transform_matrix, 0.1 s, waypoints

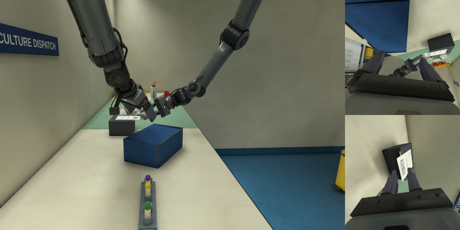R 563 -291 92, 80 43 -42, 37 20 91, 28. L 430 -60 160, 2 -69 -73, 97 -15 17, 94. Base. Camera -14 636 346, 40 -89 -23, -91 -42 2
right matrix: -0.470 0.371 0.801 0.563 0.883 0.197 0.426 -0.291 0.000 0.907 -0.420 0.092; gripper: 0.028
left matrix: 0.227 0.974 0.024 0.430 0.712 -0.149 -0.686 -0.060 -0.665 0.173 -0.727 0.160; gripper: 0.094
base: 0.000 0.000 0.000

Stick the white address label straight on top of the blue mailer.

right matrix: -0.474 0.370 0.799 0.585 0.880 0.203 0.429 -0.281 -0.003 0.906 -0.422 0.080; gripper: 0.027
left matrix: 0.222 0.975 0.030 0.430 0.714 -0.142 -0.685 -0.061 -0.664 0.173 -0.728 0.159
base: 0.001 0.000 0.001
